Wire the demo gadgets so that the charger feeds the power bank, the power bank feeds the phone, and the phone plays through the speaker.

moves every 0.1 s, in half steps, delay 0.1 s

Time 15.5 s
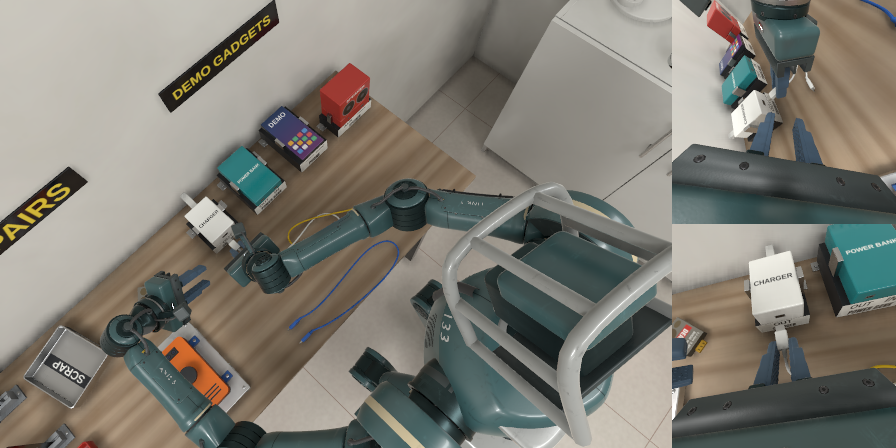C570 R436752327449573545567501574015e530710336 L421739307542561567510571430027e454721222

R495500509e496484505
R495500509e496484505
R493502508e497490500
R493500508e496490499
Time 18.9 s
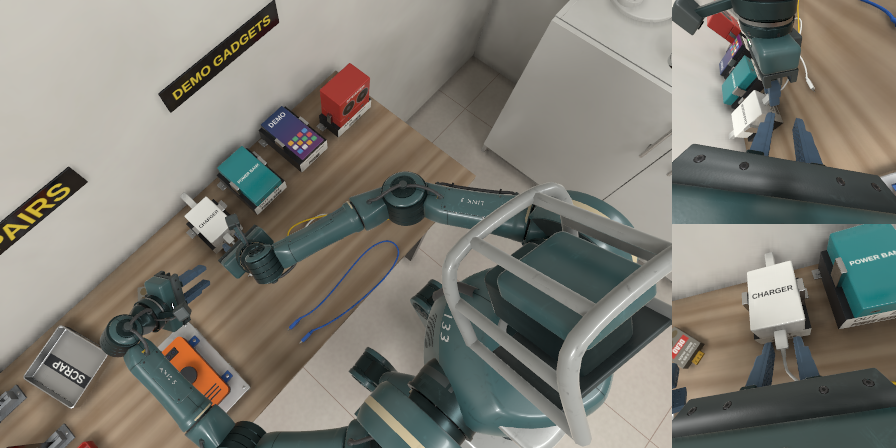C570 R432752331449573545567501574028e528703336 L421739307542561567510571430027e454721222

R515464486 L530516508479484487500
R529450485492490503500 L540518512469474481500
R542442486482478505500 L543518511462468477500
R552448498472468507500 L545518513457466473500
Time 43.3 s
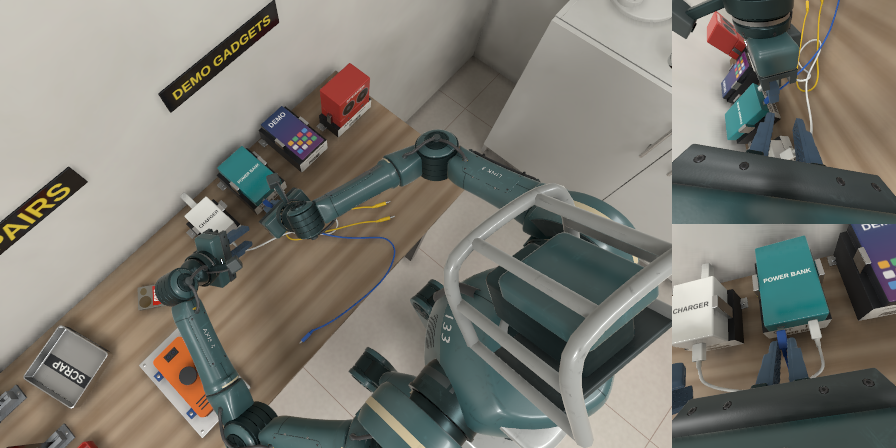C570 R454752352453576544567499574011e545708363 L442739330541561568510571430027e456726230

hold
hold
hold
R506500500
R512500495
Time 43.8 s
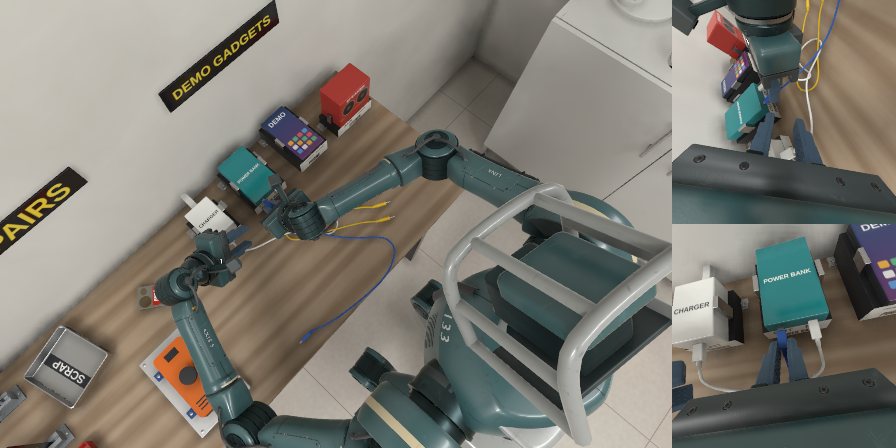C570 R454752352452576544568500574011e546709363 L442739330541561568510571430027e456726230

R514500493502500501500
hold
hold
hold
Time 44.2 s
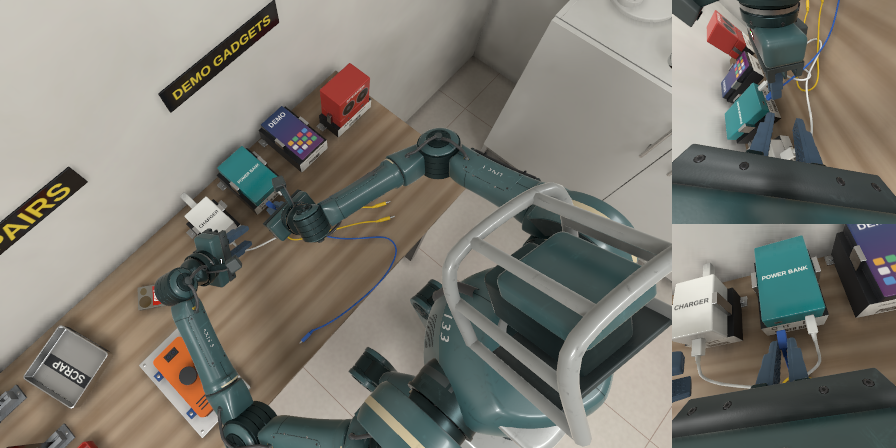C570 R455752352451575545567500574011e547709364 L442739330541561568510571430027e456726230

hold
R497500500
R493502502
R490500505
R491500508
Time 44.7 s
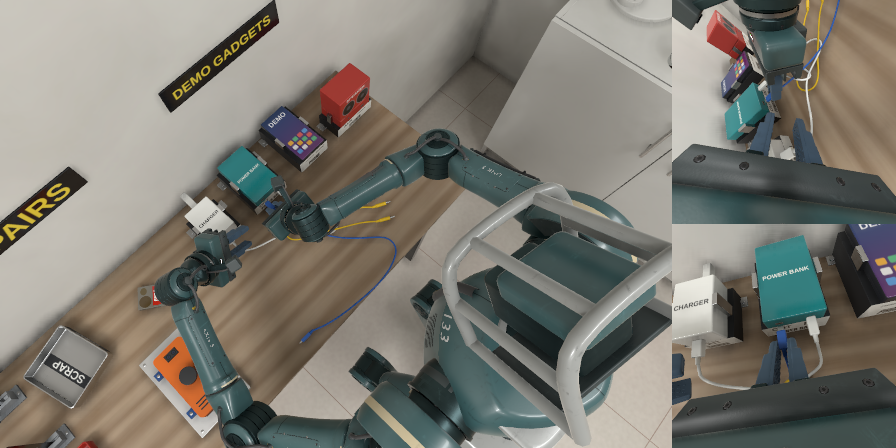C570 R455752352451575545567500574011e546709364 L442739330541561568510571430027e456726230

R492500509
R492500509
R491500511
R487502512
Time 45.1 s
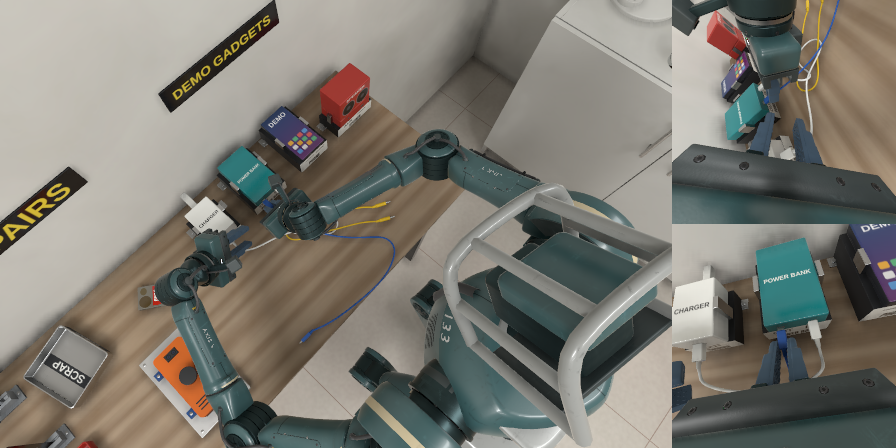C570 R453752353451575544567500574011e546709363 L443739330541561568509571430027e456726230

R484502515
R483502517
R480502520
R481502518
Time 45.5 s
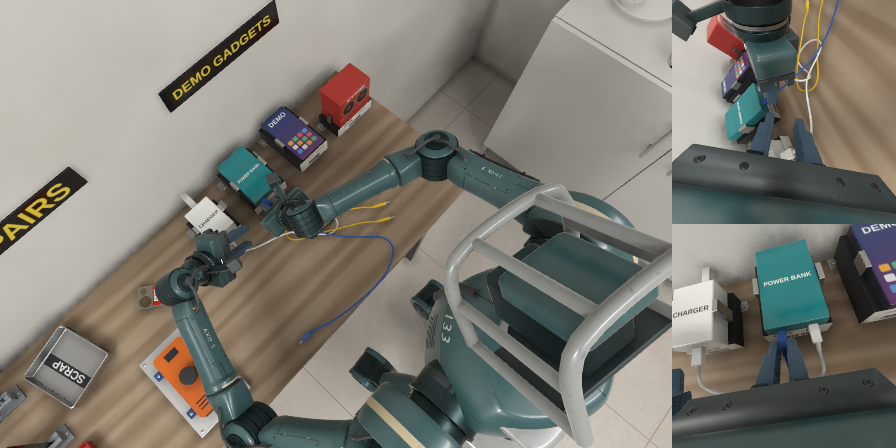C570 R453752354452576544568500574011e545709363 L443739330541561568509571430027e456726230

R479502521
R476502524
R497504503502500501500
R497502503
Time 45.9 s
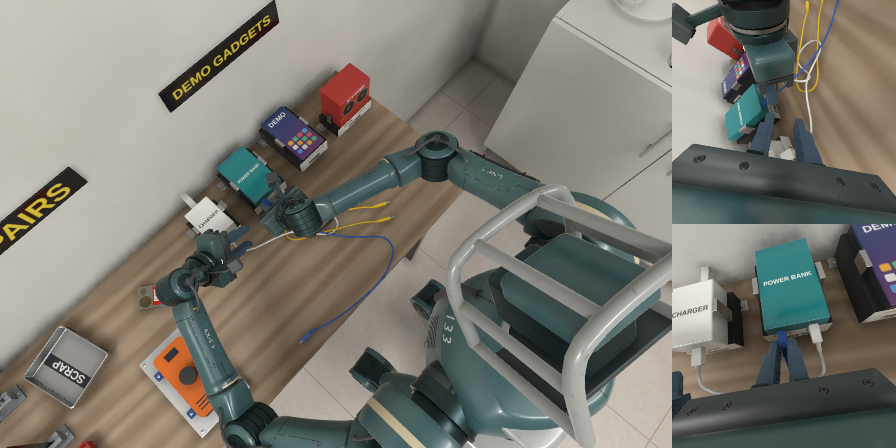C570 R453752354453576544568499574011e545708362 L443739330541561568509571430027e456726230

hold
hold
hold
hold
R499500502500498503500
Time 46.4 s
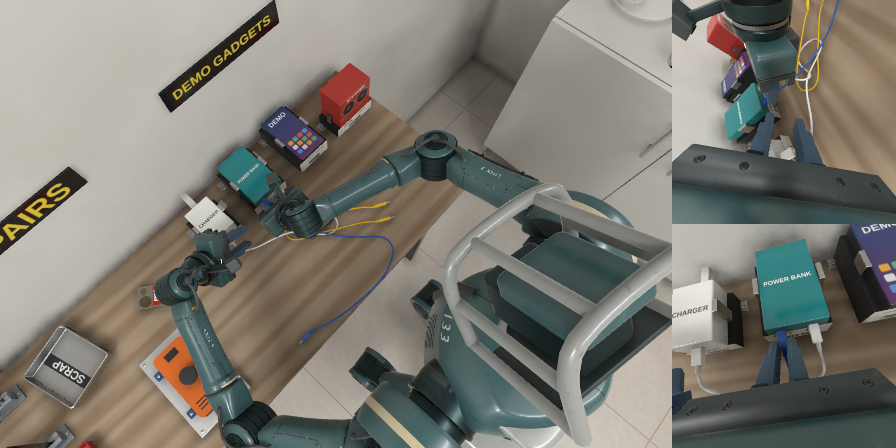C570 R453752354452576545568499574011e545709363 L442739330541561568510571430027e456726230

R502500501
R503500500
hold
hold
Le494492495
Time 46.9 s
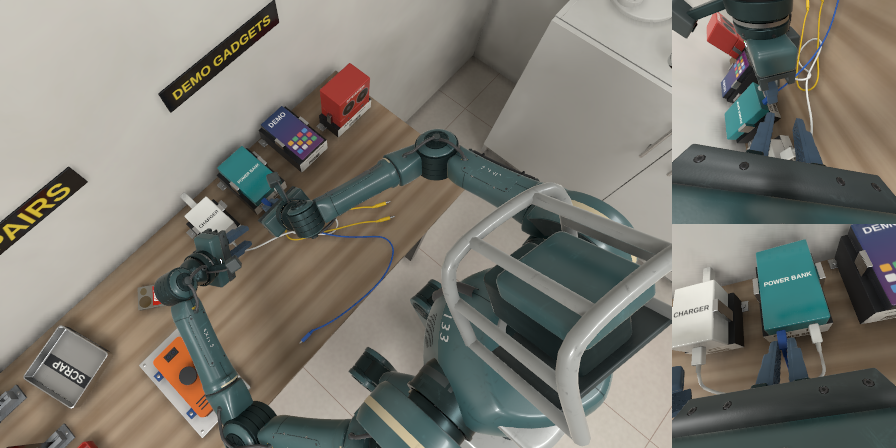C570 R453752354451575544567500574011e546709363 L442739330541561568510571430027e456726230

Le486478485
Le482468481
Le480464480
Le482462481
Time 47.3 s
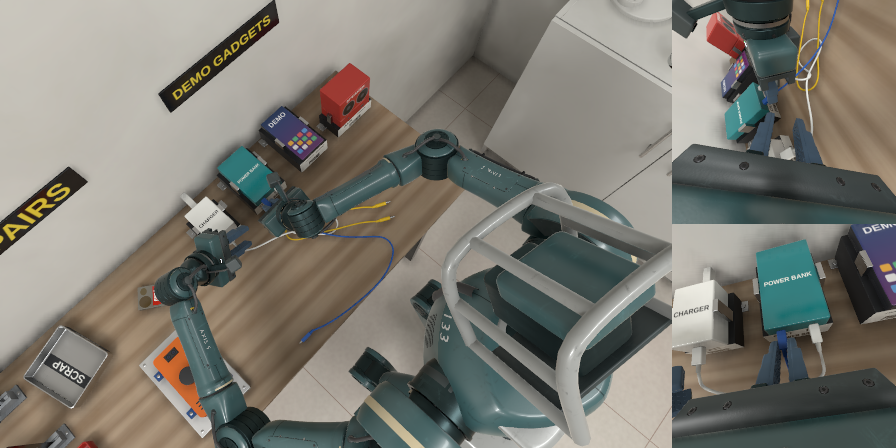C570 R453752354451575544567500574011e546709363 L442739330541561568510571430027e454722228

Le482462484
Le486468488
hold
L500500500
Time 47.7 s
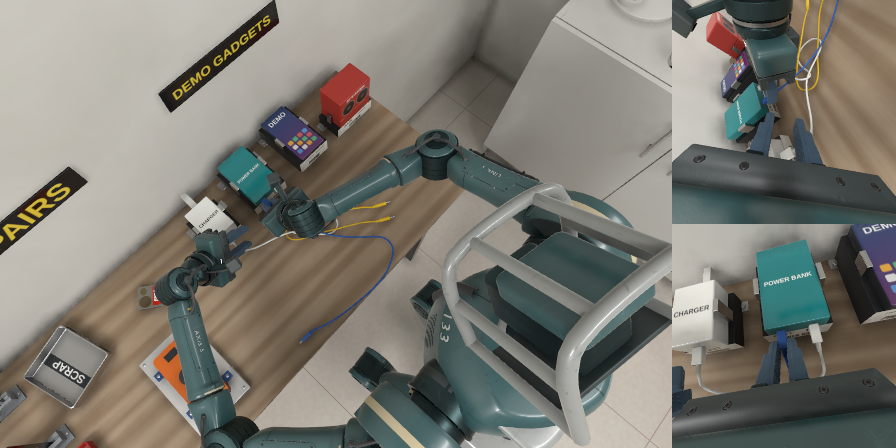C570 R453752354451575544567500574011e546709363 L442739330541561568509571430027e450715225

hold
hold
hold
R503500500500500500513
hold
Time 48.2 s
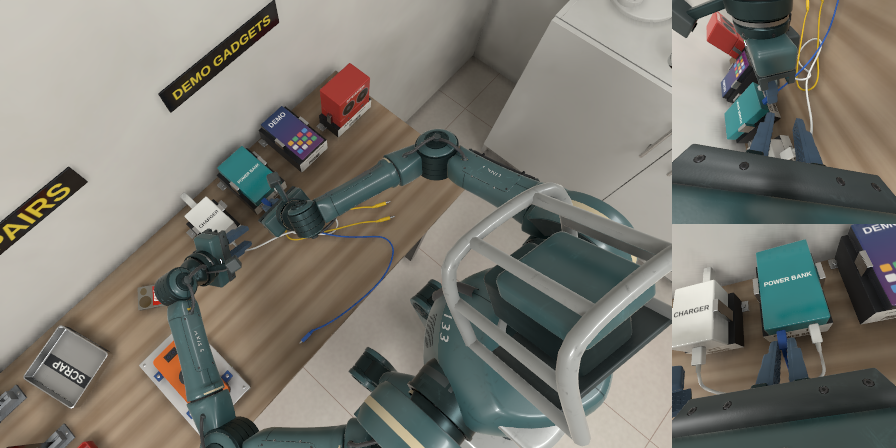C570 R453752354451575544567500574011e546709363 L442739330541561568509571430027e450714225

hold
hold
R503492497500500500503 L505502491498498499500
R512472489 L514504475497498497500
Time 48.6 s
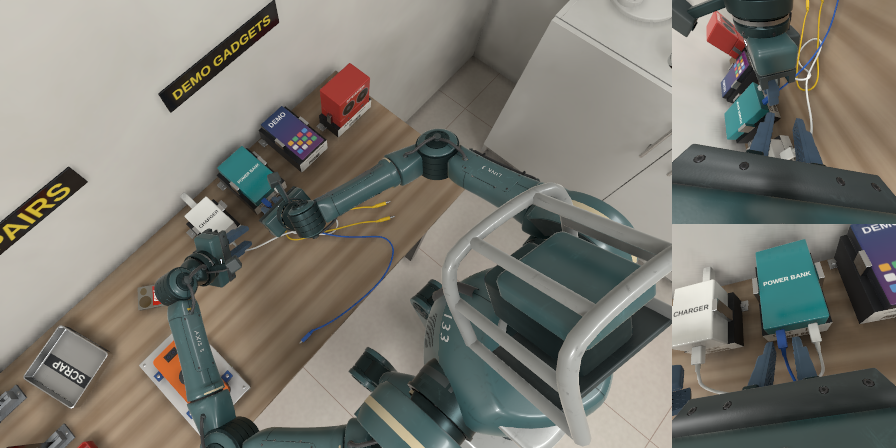C570 R453752354451575544567500574024e546709364 L442739330541561568509571430027e450714225

R521454482495494503500 L524506455491492495500
R534446477482480505500 L535506433481482488500
R545448479471466509500 L547506413470474482500
R556454482463458512500 L553504403464470477500
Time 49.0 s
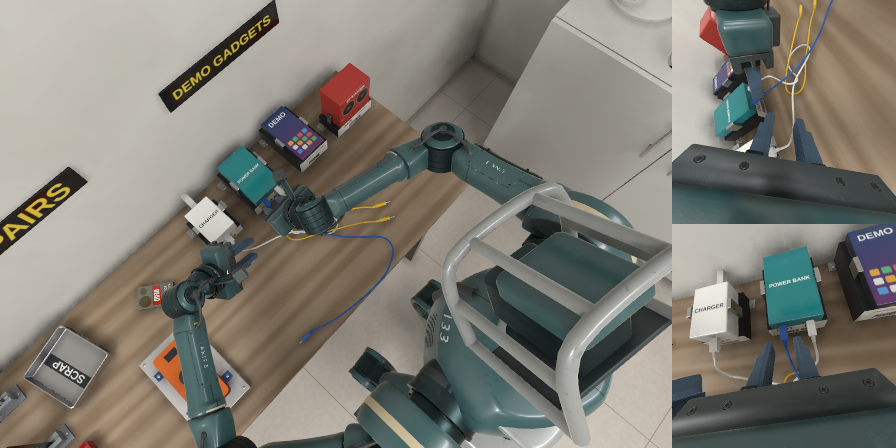C570 R457744350447576537562506578027e550707368 L447741321539564566517565426027e451713215

R563466486460456513500 L554502399463468475500
R566474489460456513500 L553502400463468475500
R570474490460456513500 L553504397463468475500
R572474491460454513500 L556508397461470474500
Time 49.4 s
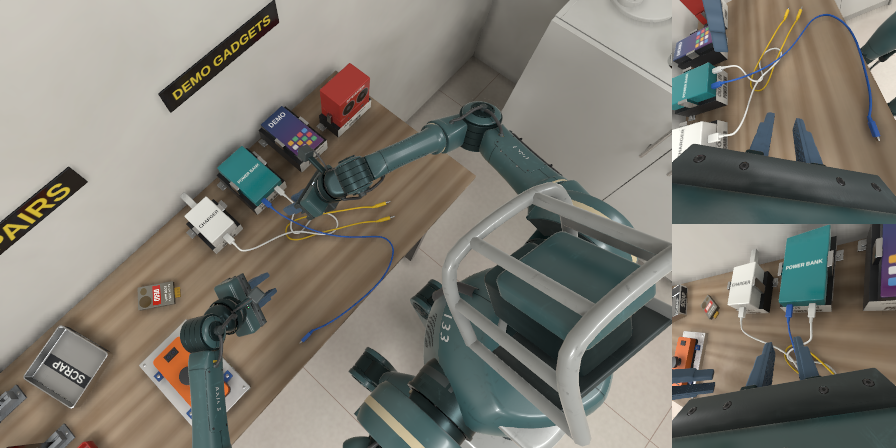C570 R470736347435576498535533588027e571709381 L458741301537573557544540420027e454705196

R570476493461456514500 L555514402463470475500
R566476494465462512500 L551526414466472478500
R558476495472470510500 L544538432472476481500
R542480497482480505500 L533550457482486487500
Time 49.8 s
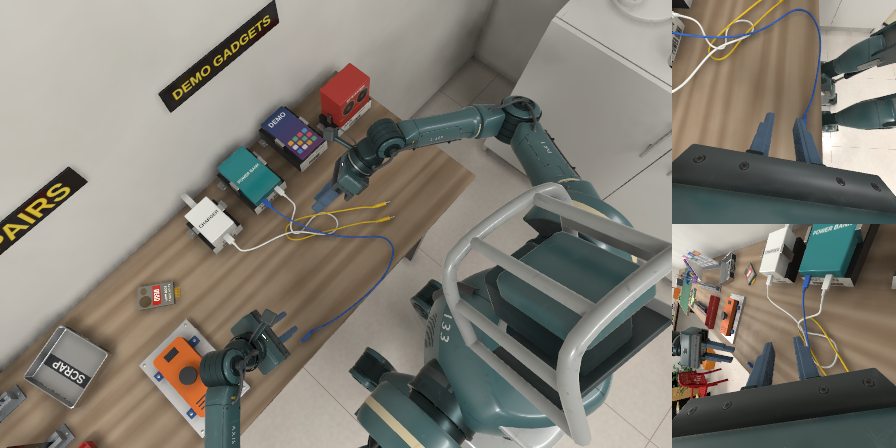C570 R484731345435564459505557582027e591711385 L469744281538580545566511425027e460694182

R527488500 L520550480490492494500
R513496501497498500500 L510542495
L504526501
hold
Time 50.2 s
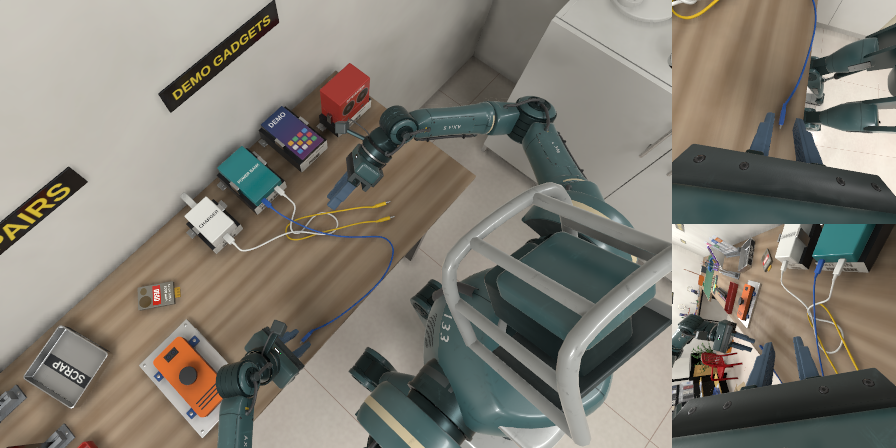C570 R491727345437558449496564577027e597712385 L474753275540582541572500430027e462694179

L499502502
hold
hold
L500502500
L500506500
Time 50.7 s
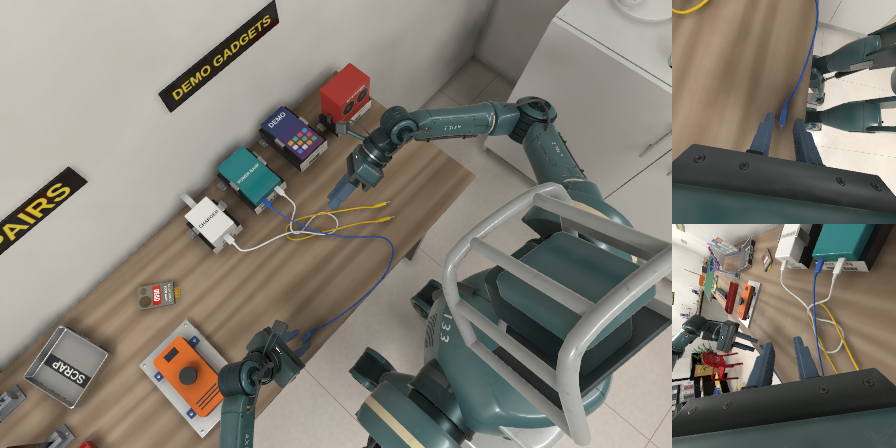C570 R491728345437558449496564577027e597712385 L474756275540582541572500430027e462694180

L500510500
L499510502
L499510502
L500510500
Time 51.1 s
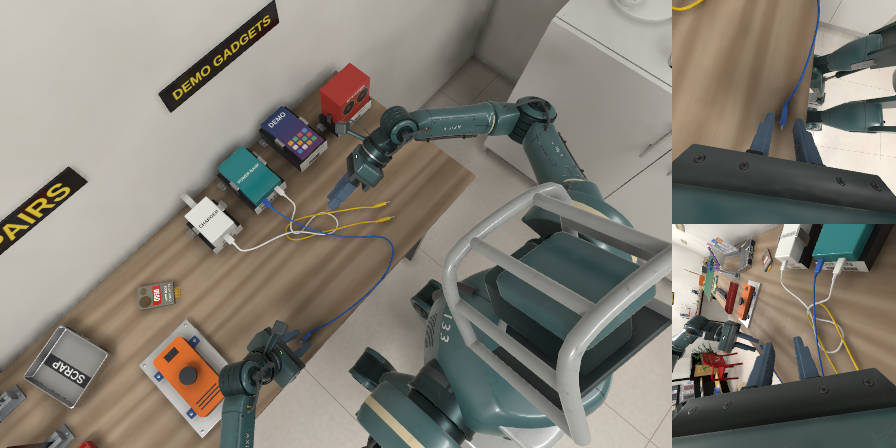C570 R491728345437558449496564577027e597712385 L474757275540582541572500430027e462695180

L500510500
L502510501
L502510501
L501510498
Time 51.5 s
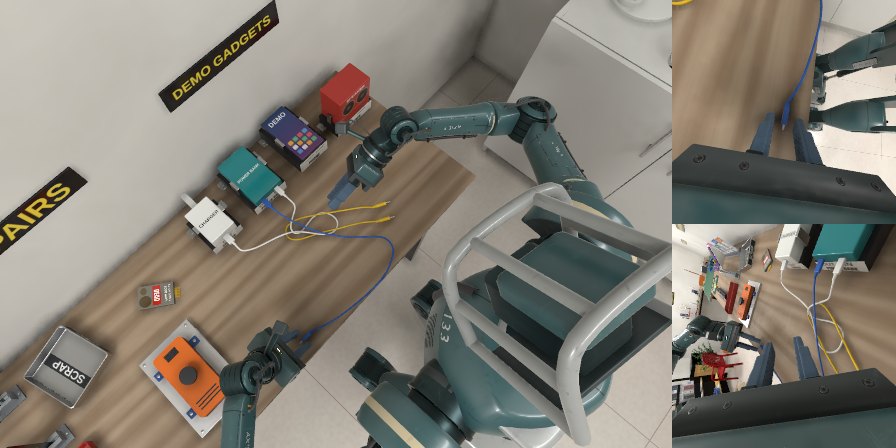C570 R491728345437558449496564577027e597712385 L474759275540582541572500430027e462696181

L500508500
L500506500
L500506500
L500500500
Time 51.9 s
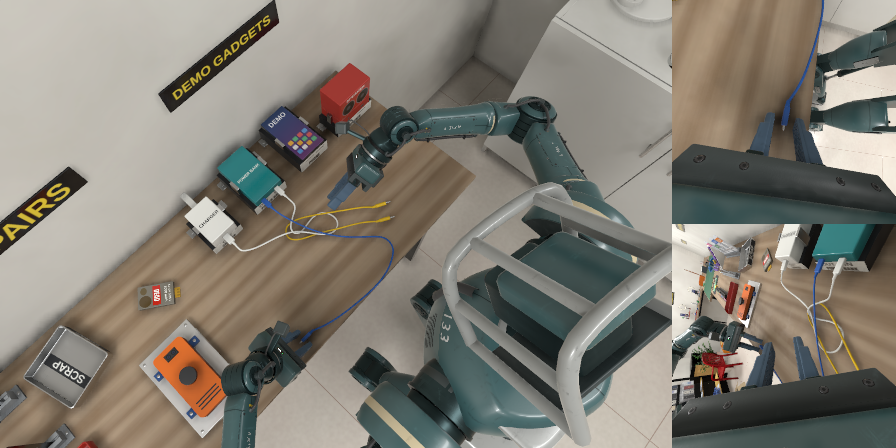C570 R491728345437558449496564577027e597712385 L474761275540582541572500430027e462697181

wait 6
L500500500500500500473
hold
hold
hold
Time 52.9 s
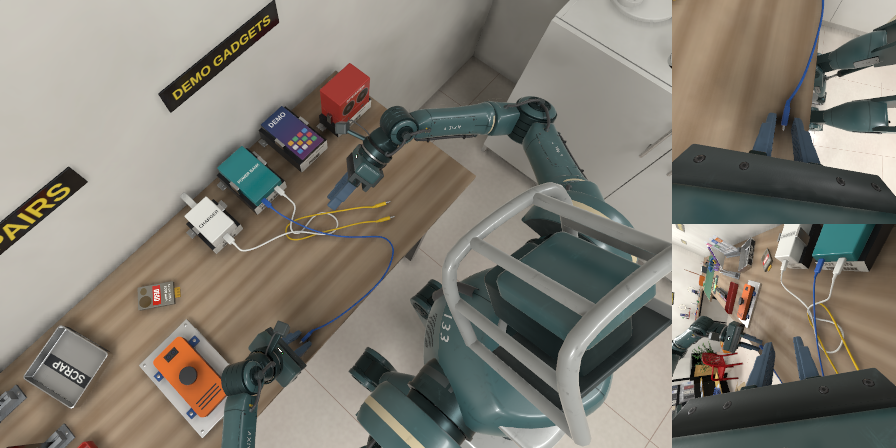C570 R491728345437558449496564577027e597712385 L474761275540582541572500430023e462697181

hold
hold
hold
hold
L500476500
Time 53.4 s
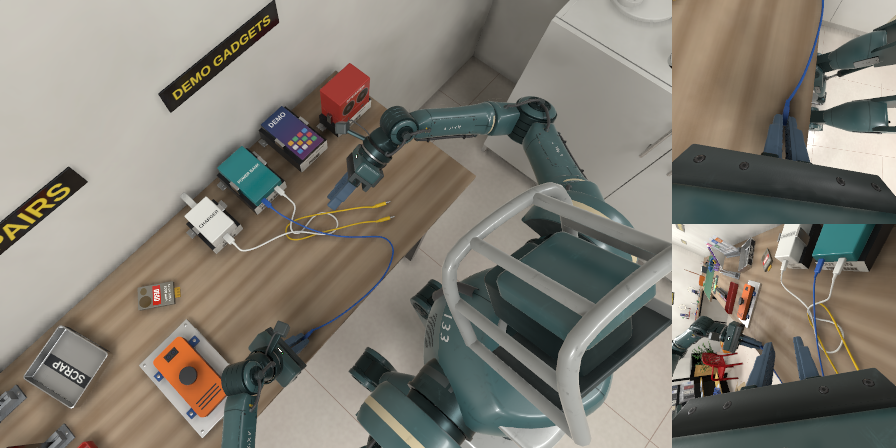C570 R491728345437558449496564577027e597712385 L474761275540582541572500430006e462697181

L499452504503504503500
L500434527513512506500
L501430554526522510500
L502440582536532513500
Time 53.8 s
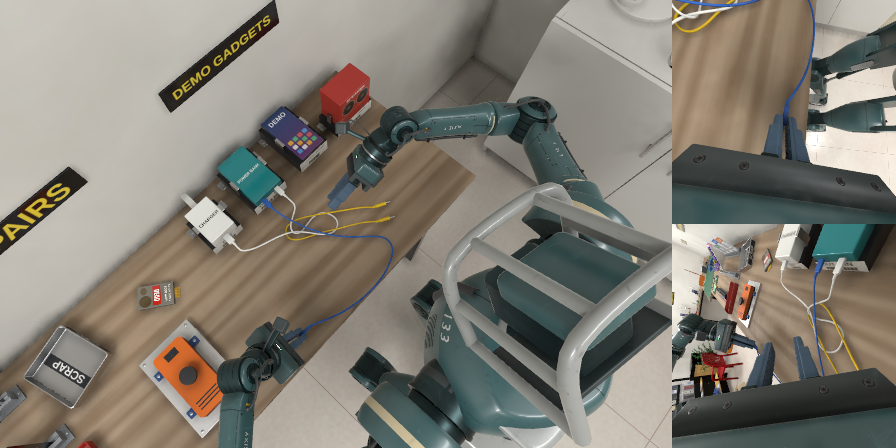C570 R491728345437558449496564577027e597712385 L474751279540581544567507426006e461695181

L502458598541536517500
L501472608544536520500
L503480606544534520500
L504484607544536520500
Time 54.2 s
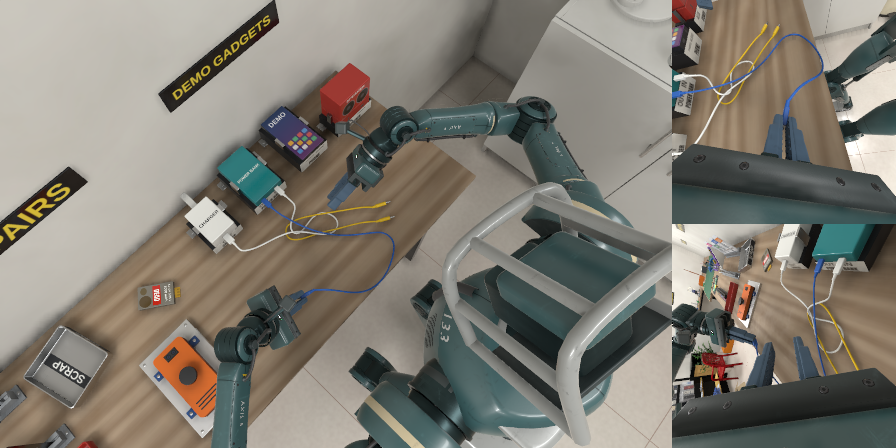C570 R491728345437558449496564577027e597712385 L475742299543571555544537418006e456704192

L503486606542536519500
L503486606542536519500
R497502497 L504486599541532517500
R485512487 L504486586533526513500
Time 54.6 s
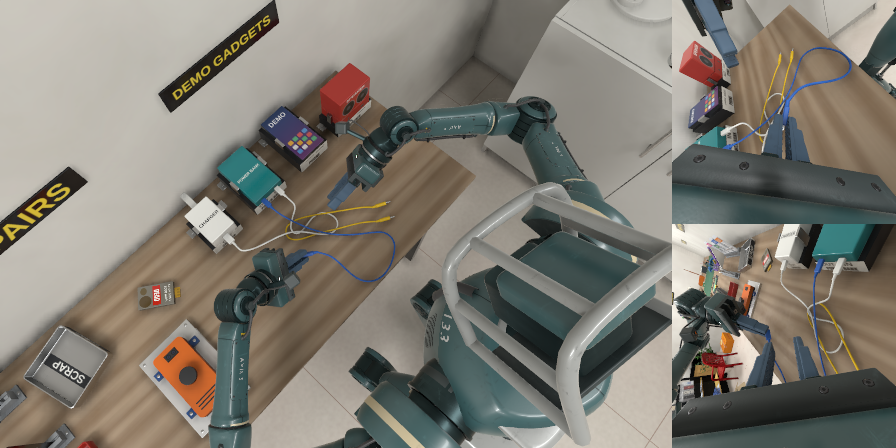C570 R491728345437558449496564577027e597712385 L475739321550559563516565426006e453716210

R471524475 L502486571525520511500
R468528472498498499500 L500488551515512508500
R474524478 L501492535
R486514488 L501496517
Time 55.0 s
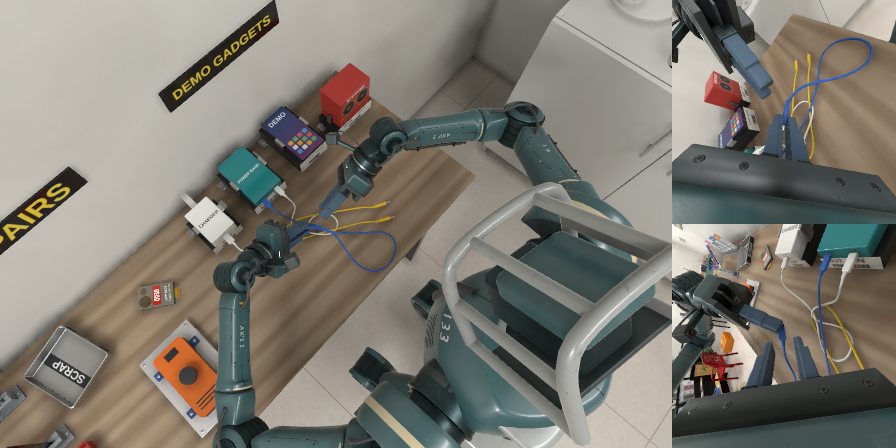C570 R486732341438558448496564577027e592714384 L476736334554553565503576436006e454721225

R495504496 L500498506500500500500
hold
hold
R494510492501504498500
R486518485500508497500
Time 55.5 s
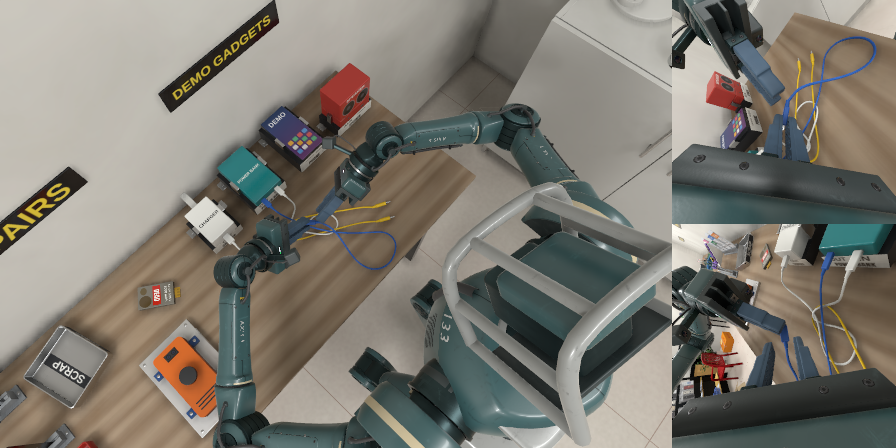C570 R484733339438558448496564576027e590715383 L476736336554553565503577436006e453721227

R483520483
R485518487501502498500
R491510492
hold
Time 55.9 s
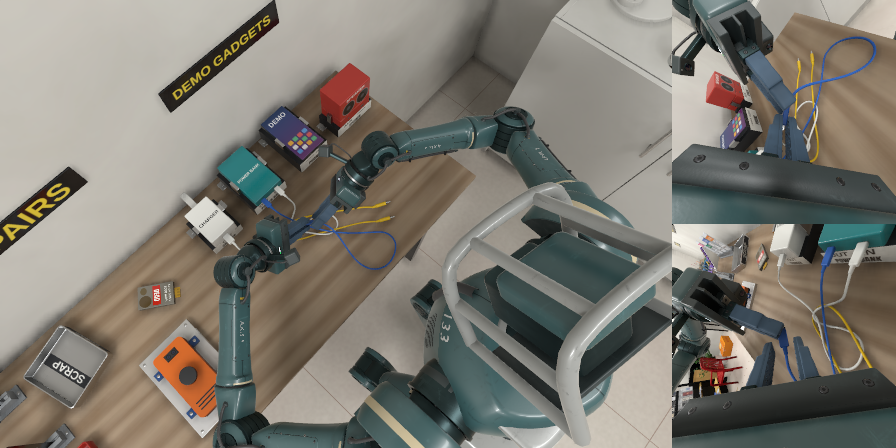C570 R481737336437559450500564577027e587717382 L476736336554553565503577436006e454721227

hold
R500500500500500500473
hold
hold
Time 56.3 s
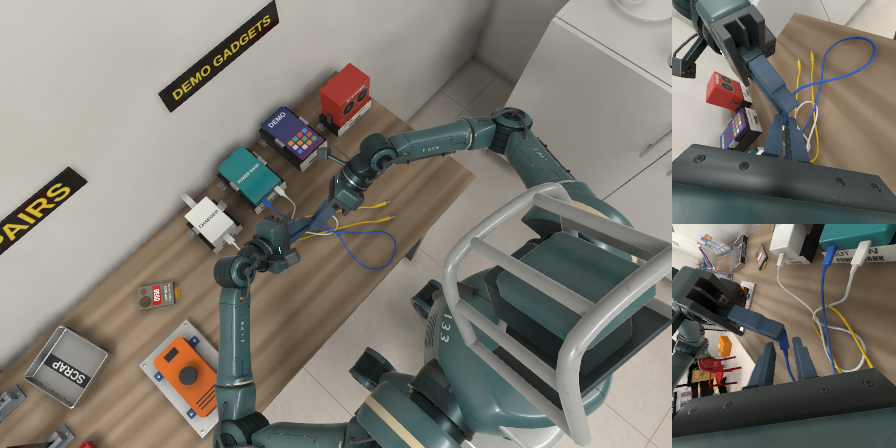C570 R481738336437560450500564577020e587717382 L476736336554553565503577436006e454721227

hold
hold
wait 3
L500500500500500500521
hold
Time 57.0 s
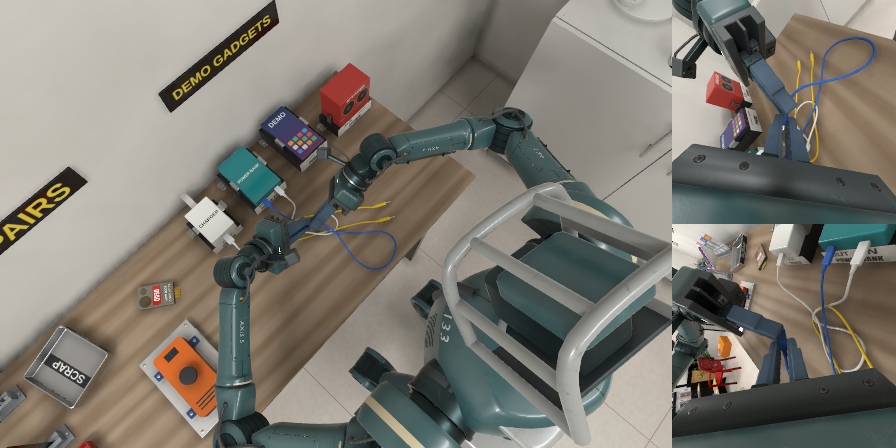C570 R481738336437560451500564577011e587717382 L476736336554553565503577436006e453721227

R500500500
hold
hold
hold
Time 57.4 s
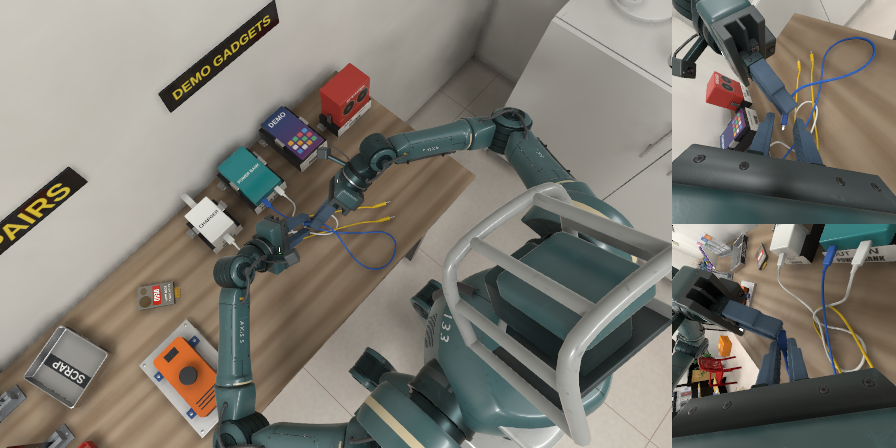C570 R481738336437560450500564577011e587717382 L476736336554553565503577436027e453721227

L494494492
L483484480
R508496509501502498500 L471482491499496502500
R521488524505506497500 L468488525496492502500e489480522
